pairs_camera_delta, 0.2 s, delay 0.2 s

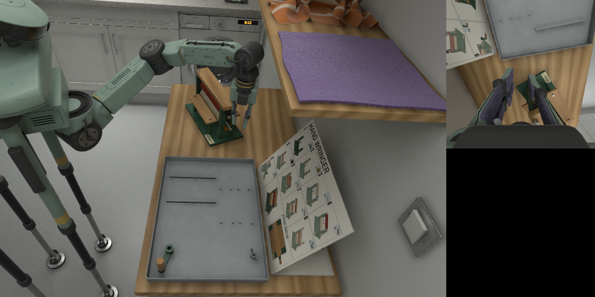R 59 -100 1048, -7 70 71, -98 -16 6, 26. Base. Camera 890, 7 -70 -71

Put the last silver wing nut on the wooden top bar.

position x=+13 y=+112 z=-50 rotation rx=-0.3 ry=-3.2 rz=-3.6 | base forward=+0 left=+0 turn_left=+0.0
